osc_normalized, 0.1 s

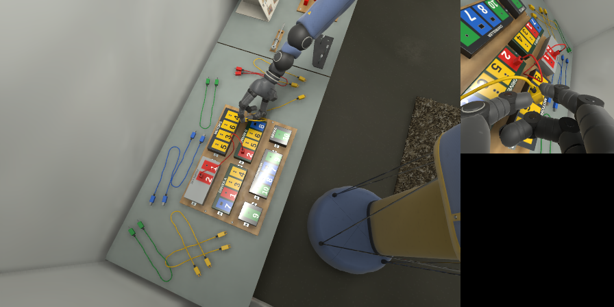R 716 -359 996, 53 60 -60, 76 -2 65, 0, tips 0 -18 166, 15 11 175, -15 -26 118. Base. Camera 703 134 2005, 6 -32 -95, -100 -4 -5

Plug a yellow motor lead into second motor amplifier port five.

[-0.009, 0.029, -0.003, 0.099, 0.104, -0.093, 1.00, 0.000, 0.000, 0.000, 0.000, 0.000, 0.000, 0.000, 0.000, 0.000, 0.000, 0.000, 0.000]
